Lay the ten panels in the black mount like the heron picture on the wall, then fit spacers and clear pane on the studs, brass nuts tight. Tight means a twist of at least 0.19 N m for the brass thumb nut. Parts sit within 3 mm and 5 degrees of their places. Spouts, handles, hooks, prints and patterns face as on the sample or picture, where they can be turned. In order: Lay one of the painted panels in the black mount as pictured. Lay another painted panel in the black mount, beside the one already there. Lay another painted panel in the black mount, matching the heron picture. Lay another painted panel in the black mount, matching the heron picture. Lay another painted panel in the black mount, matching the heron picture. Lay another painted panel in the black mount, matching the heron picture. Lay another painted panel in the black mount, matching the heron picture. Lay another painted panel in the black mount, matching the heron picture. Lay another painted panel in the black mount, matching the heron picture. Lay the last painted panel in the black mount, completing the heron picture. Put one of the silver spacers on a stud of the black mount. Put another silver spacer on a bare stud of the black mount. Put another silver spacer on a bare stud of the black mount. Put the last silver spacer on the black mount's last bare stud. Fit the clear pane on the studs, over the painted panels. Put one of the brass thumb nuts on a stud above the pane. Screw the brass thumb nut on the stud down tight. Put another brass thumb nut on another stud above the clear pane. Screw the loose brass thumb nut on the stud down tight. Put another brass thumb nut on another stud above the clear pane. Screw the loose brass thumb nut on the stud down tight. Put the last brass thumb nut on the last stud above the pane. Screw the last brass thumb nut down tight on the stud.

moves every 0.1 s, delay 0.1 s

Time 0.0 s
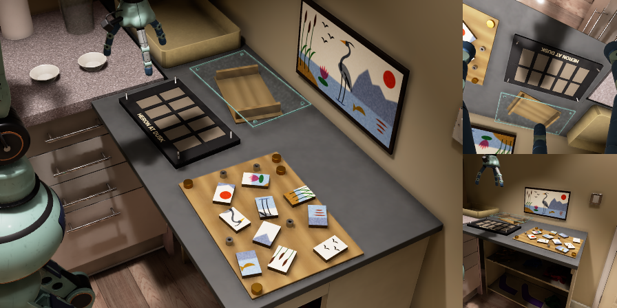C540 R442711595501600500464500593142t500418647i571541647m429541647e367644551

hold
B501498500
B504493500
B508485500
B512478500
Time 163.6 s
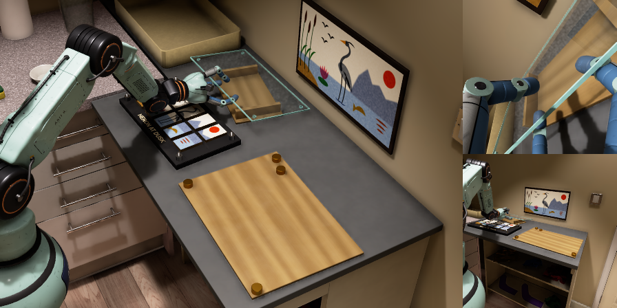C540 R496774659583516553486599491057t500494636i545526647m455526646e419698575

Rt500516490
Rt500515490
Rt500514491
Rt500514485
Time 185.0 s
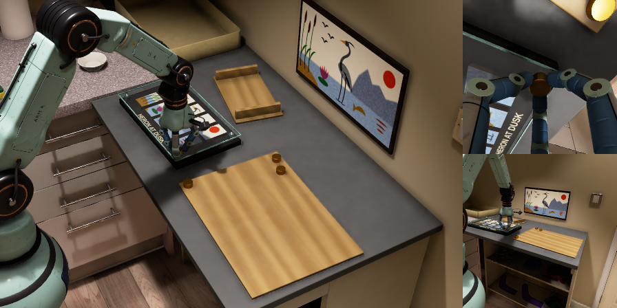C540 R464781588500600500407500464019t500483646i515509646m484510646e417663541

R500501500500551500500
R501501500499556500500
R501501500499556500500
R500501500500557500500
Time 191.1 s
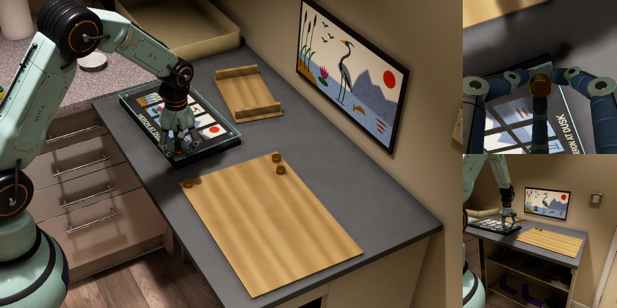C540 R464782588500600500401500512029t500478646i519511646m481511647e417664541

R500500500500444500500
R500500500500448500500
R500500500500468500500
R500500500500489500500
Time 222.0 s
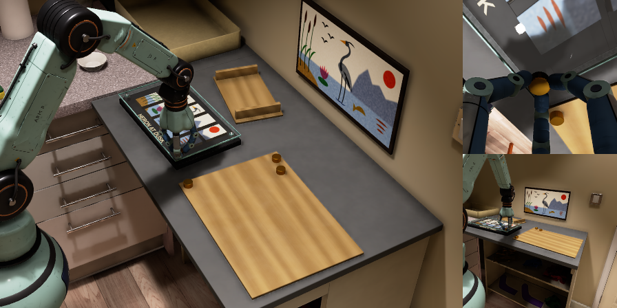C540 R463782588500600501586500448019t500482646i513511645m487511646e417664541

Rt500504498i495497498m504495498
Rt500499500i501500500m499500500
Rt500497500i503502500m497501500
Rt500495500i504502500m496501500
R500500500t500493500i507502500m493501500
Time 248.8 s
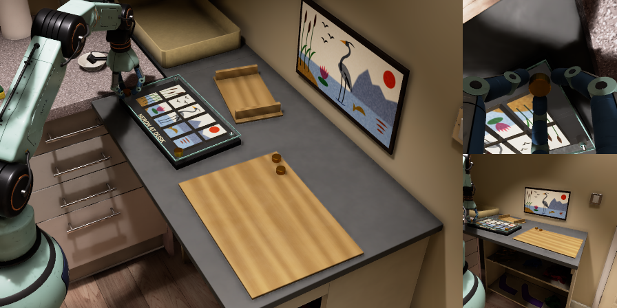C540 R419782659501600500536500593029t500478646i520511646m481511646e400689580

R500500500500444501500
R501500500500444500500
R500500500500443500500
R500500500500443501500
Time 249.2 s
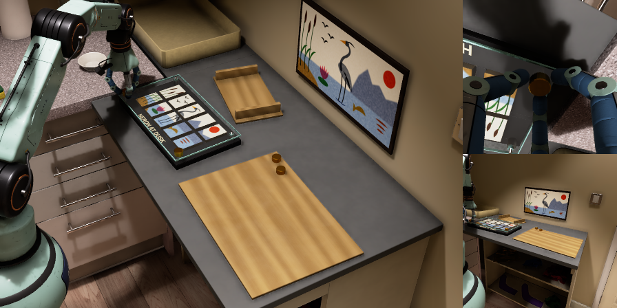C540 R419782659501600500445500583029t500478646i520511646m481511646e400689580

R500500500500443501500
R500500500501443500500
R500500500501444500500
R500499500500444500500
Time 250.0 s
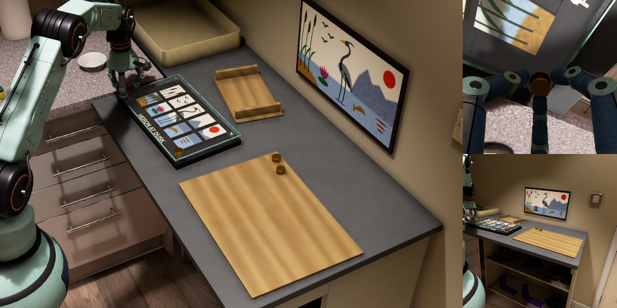C540 R419781659500600500425500434029t500478646i520511646m481511646e400689580

R500500500500467500500
R500500500500488500500
hold
hold
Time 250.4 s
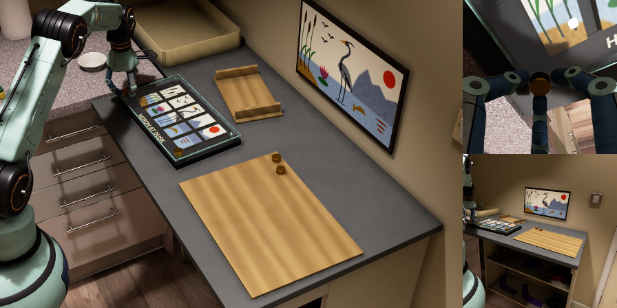C540 R419782659500600500457500410029t500478646i520511646m481511646e400689580

R500500500500504500500t500504500i496498500m504498500
R500500500500509500500
R500500500500519500500t500504500i496498500m504498500
R500500500500530499500i496497500m504497500
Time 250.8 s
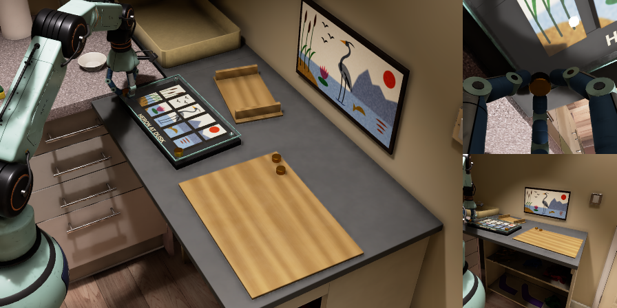C540 R419782659499600500451500413024t500481646i517510647m483510647e400690580

R500500500500541499500i497498498m503498498
R500500500500551500500t500505498i492496496m507495496
R500500500500555500500t500509495i488494493m511492493
R500500500500557499500t500510495i487494494
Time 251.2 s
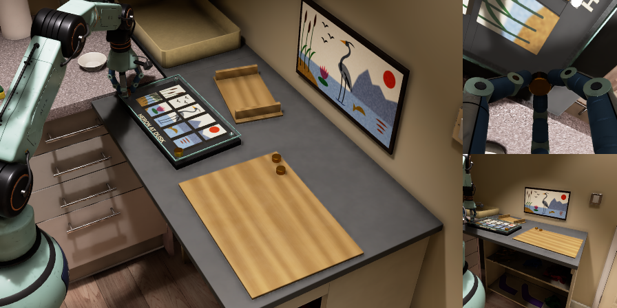C540 R419782659500600500407500464021t500481646i516509646m485509646e400689580

R500499500500557499500t500509496
R500499500500556500500
R500499500500557500500
R500499500500558500500
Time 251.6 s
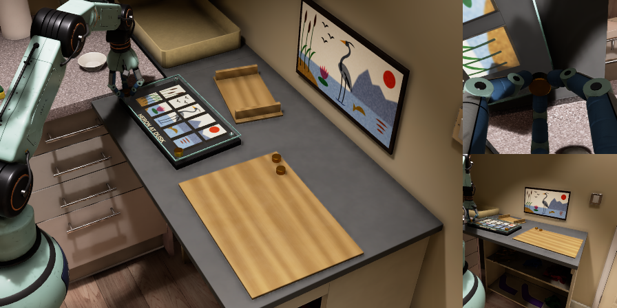C540 R419782659500600501412500547020t500482646i516509646m485509646e400689580

R500500500500557500500
R500500500500557500500
R500499500499557500500
R500499500499556500500
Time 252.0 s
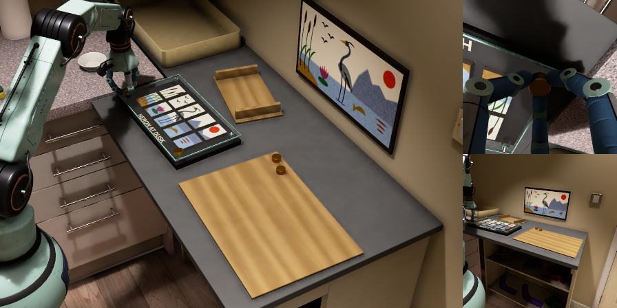C540 R419782659500600500478500598020t500482646i515509646m485509646e400689580

R500500500500557499500
R500500500500556499500
R500499500500556500500
R500499500500557500500
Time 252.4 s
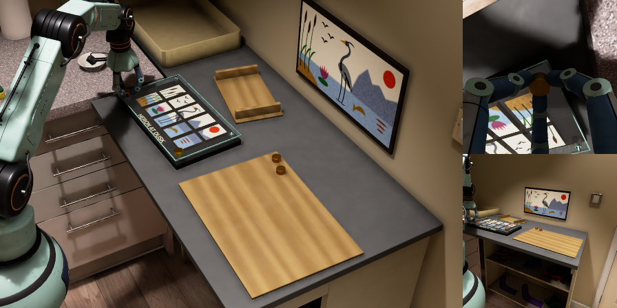C540 R419782659500600499559500581020t500482646i515509646m485509646e400690580

R500500500500556499500
R500500500500557499500
R499499500500557500500
R500500500500556500500
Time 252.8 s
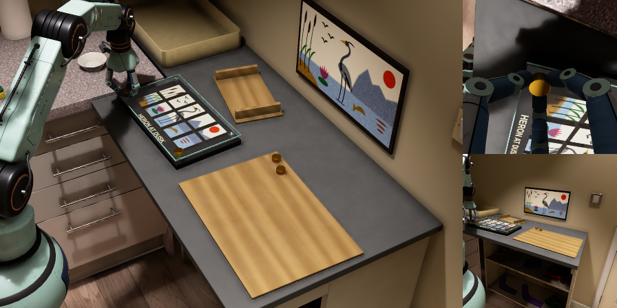C540 R419782659500600499598500519020t500482646i515509646m485509646e400690580

R500500500500556499500
R500499500500556499500
R500500500500557500500
R500500500500557500500
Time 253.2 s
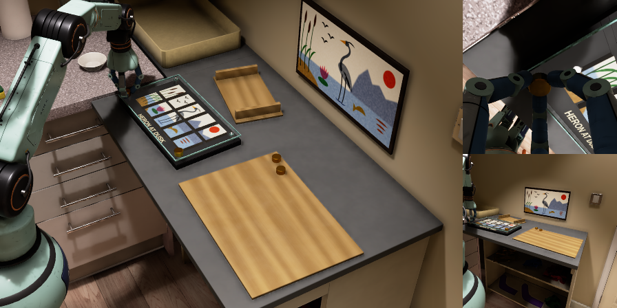C540 R419782659500600500579500439020t500482646i515509646m484509646e400690580

R500499500500557499500
R499500500500553499500
R499500500500533500500
hold
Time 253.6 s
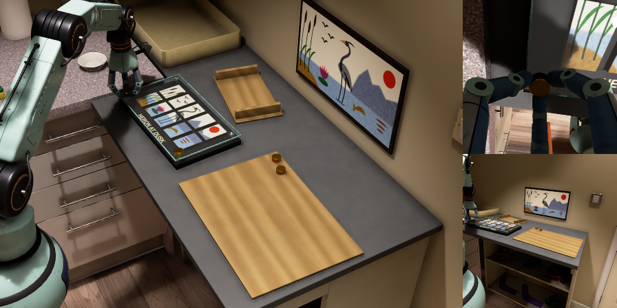C540 R419782659500600500502500400020t500482646i515509646m485509646e400689580

R500500500500502500500
hold
hold
R500499500500496500500t500507497i492495496m508495496
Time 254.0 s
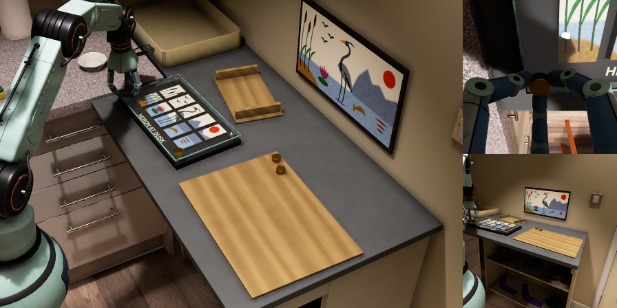C540 R419782659500600500498500400020t500482646i515509646m485509646e400689580

R500499500500490500500t500502499i497498499m503498499
R500500500500481500500t500499500i501500500m499501500
R500500500500471500500t500497500i503501500m498502500
R500500500500458501500
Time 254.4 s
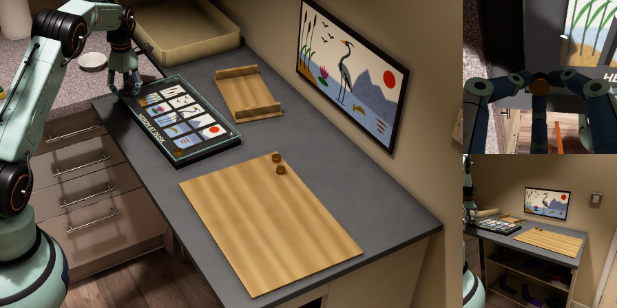C540 R419782659500600500513500401021t500481646i516510647m483509646e400689580

R500500500500448501500
R500500500500444500500
R500500500500444500500i501501500
R500500500500444501500t500499500m499501500
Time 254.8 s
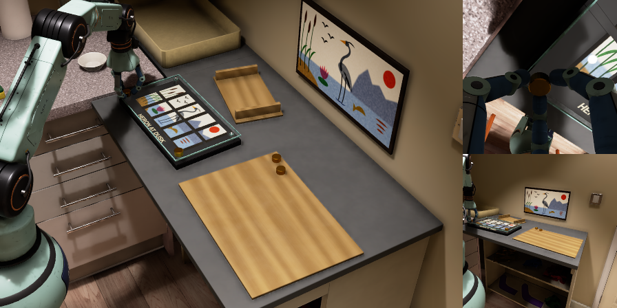C540 R419782659500600500582500443026t500479646i518510646m482510646e400690580

R500500500500443501500i501501500
R500500500500444500500
R500500500500444500500
R500500500500444501500
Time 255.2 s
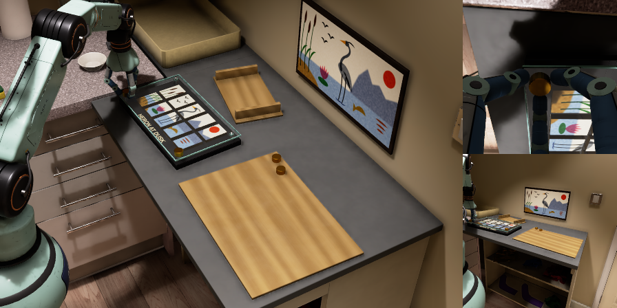C540 R419782659500600499597500524028t500478646i519511646m481511646e400690580

R500500500500443501500
R500500500500444501500
R500500500500444500500
R500500500501443500500
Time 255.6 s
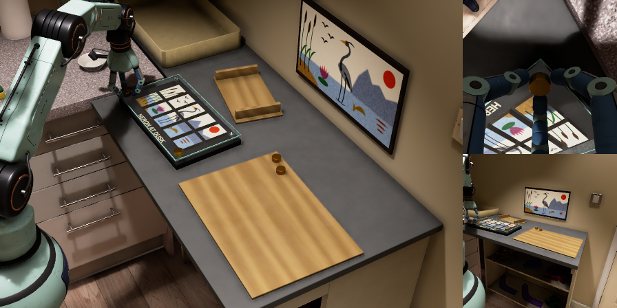C540 R419782659500600499546500589028t500478646i519511646m481511646e400690580

R500499500500443501500
R500499500500444501500
R500500501500444500500
R500500500500444500500
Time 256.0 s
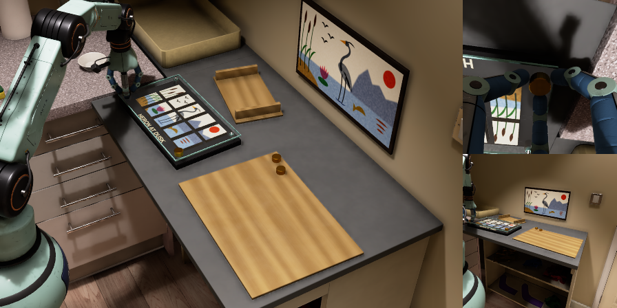C540 R419782659500600500473500596028t500478646i519511646m481511646e400689580

R500500500500444500500
R500500500500443501500
R500500500500443501500
R500500500501444500500
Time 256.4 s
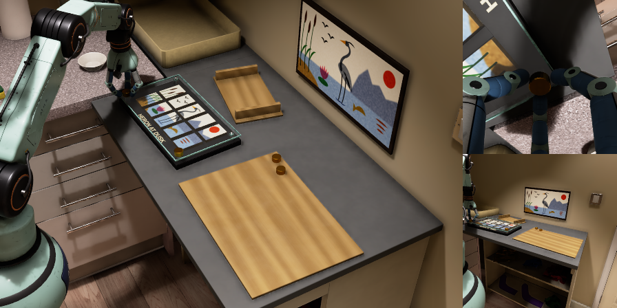C540 R419782659500600500410500543028t500478646i519511646m481511646e400689580

R500500500501444500500
R500499500500444500500
R500500500500443500500
R500500500500443500500
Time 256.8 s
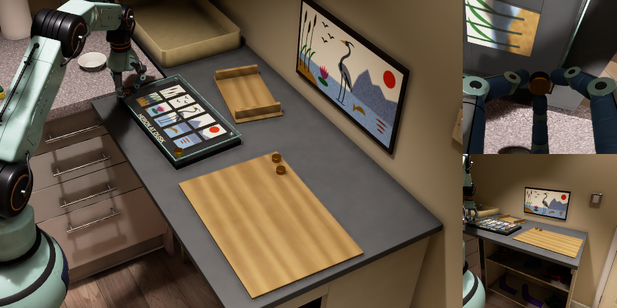C540 R419781659500600500413500451028t500478646i519511646m481511646e400689580

R500500500500448500500
R500500500500467500500
hold
hold
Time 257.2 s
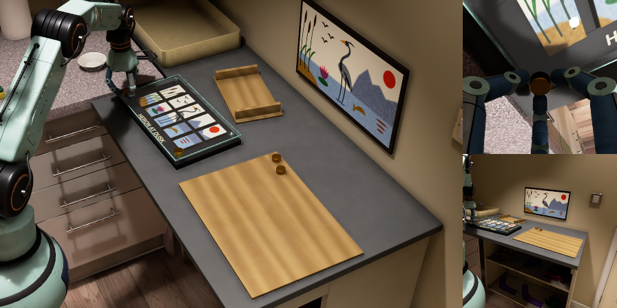C540 R419782659500600500457500410028t500478646i519511646m481511646e400689580

hold
R500500500500504500500t500504500i496497500m503498500
R500500500500509500500
R500500500500519500500m503498500
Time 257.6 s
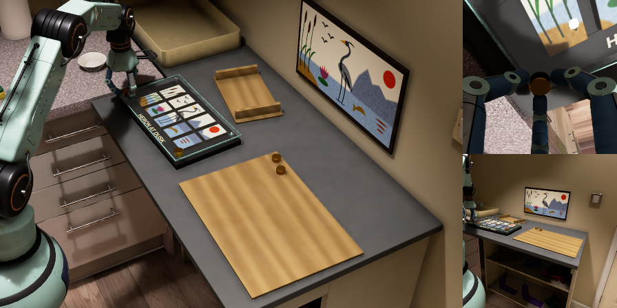C540 R419782659500600500453500412025t500480646i518510647m482510646e400689580

R500500500500530500500t500499500i500500499m504498500
R499500500500542500500t500501499i496499498m502499499
R499500500500551500500t500506498i491496496m506496497
R500500500500555500500t500509496i488493494m510493494
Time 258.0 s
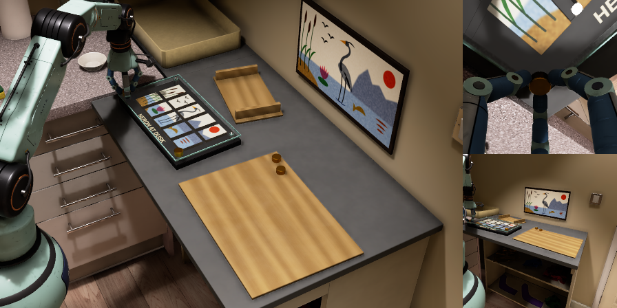C540 R419782659500600500421500439023t500480646i517509646m484510647e400689580

R500500500500556500500t500510496i487493494m510493494
R500500500499556500500
R500500500499556500500m510494495
R500500500500556499500
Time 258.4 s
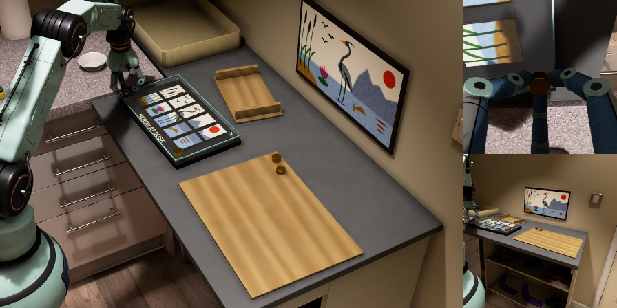C540 R419782659500600500404500527019t500482646i515508646m485509646e400689580

R500499500500557499500
R500500500500557500500
R500500500500556500500
R500500500500556500500
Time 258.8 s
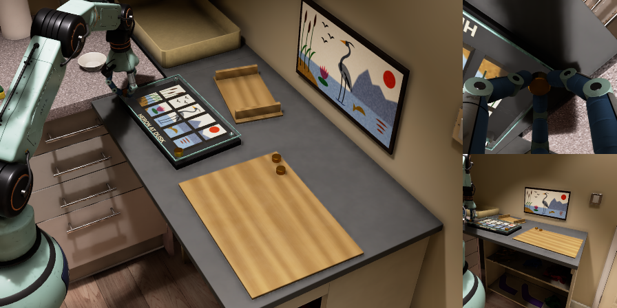C540 R419782659500600500457500590019t500482646i515508646m485509646e400689580

R499500500500557500500
R499500500500557500500
R500500500499556500500
R500500500499556500500
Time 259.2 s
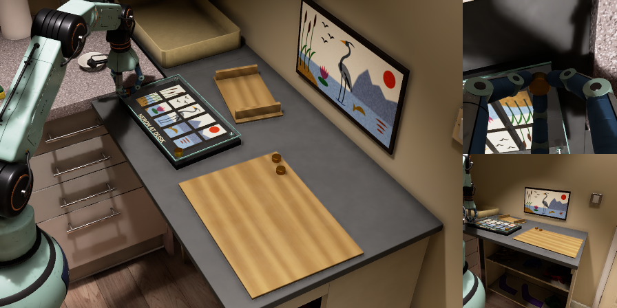C540 R419782659500600500540500591019t500482646i515509646m485509646e400690580

R499500500500556499500
R499500500500557499500
R499500500500556500500
R500500500500556500500
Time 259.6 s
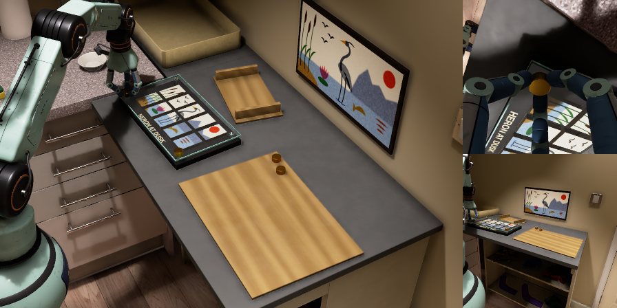C540 R419782659500600499592500540019t500482646i515509646m485509646e400690580

R500500500500557499500
R499500500500557499500
R499500500500557500500
R500500500500556500500
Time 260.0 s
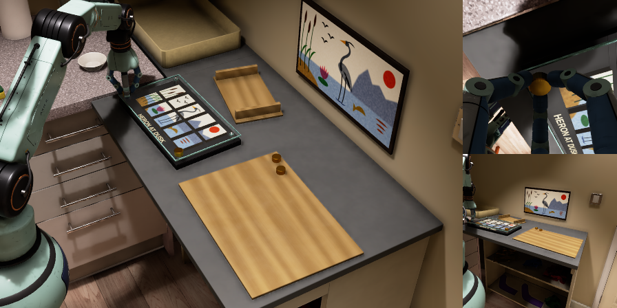C540 R419782659500600500590500457019t500482646i515509646m485509646e400690580

R500500500500557500500
R499500500500556500500
R499500500500552499500
R500500500500533499500
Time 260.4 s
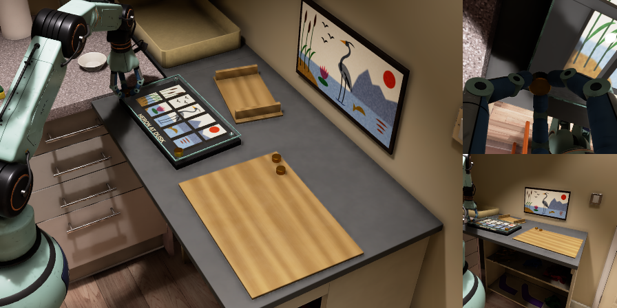C540 R419782659499600500519500402019t500482646i515509646m485509646e400689580

R500500500500512500500
Rt500506497i490494495m508495496
Rt500505498i492495496m506496497
Rt500504498i494496497m505497498
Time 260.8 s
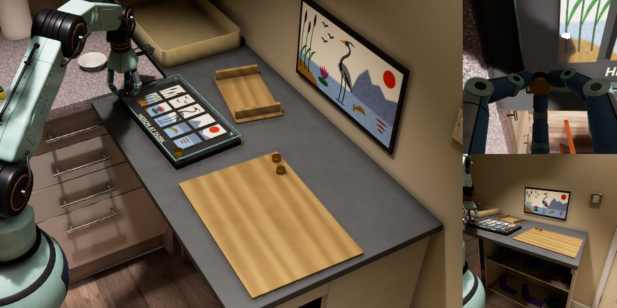C540 R419782659500600500499500400020t500482646i515509646m485509646e400689580

R500500501500496500500t500502499i498499499m502499499
R500500501500491500500t500499500i501501500m499501500
R500500500500481500500t500497500i502501500m498501500
R500500500500471500500t500498500
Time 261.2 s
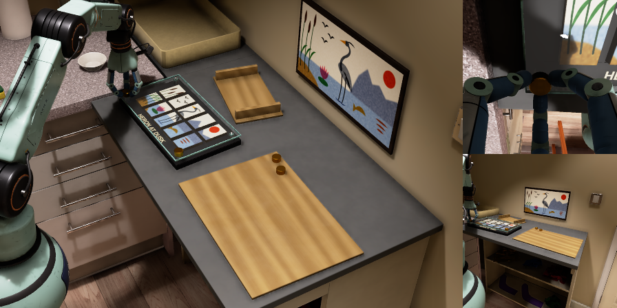C540 R419782659500600500514500401023t500480646i517510646m484510646e400689580

R500500500500459500500
R500500500500449501500
R500500500500445501500
R500500500500444500500i501500500m499501500
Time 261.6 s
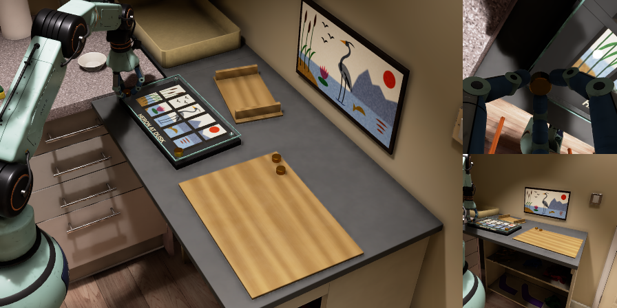C540 R419782659500600500568500427025t500479646i518510646m483511646e400690580

R500500500500444500500
R500500500500443501500t500499500
R500500500500443501500i501501500m499500500
R500500500500444500500m499500500
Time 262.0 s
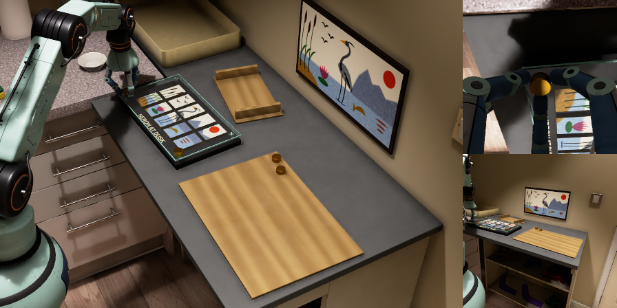C540 R419782659500600499599500514027t500479646i519510646m482511646e400690580

R500500500500444500500
R500500500500443501500t500499500m499500500
R500500500500444501500
R500500500500444501500
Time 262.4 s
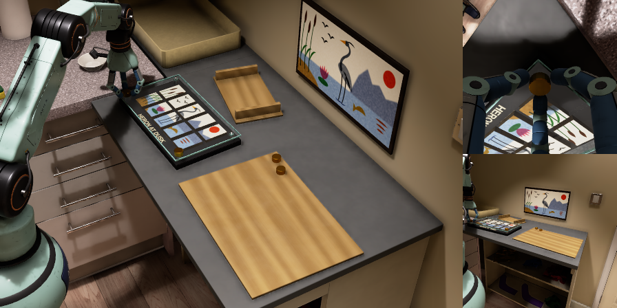C540 R419782659500600500555500584029t500478646i519511646m481511646e400690580

R500500500500443500500
R500500500500444500500
R500500500500444501500
R500500500500444501500
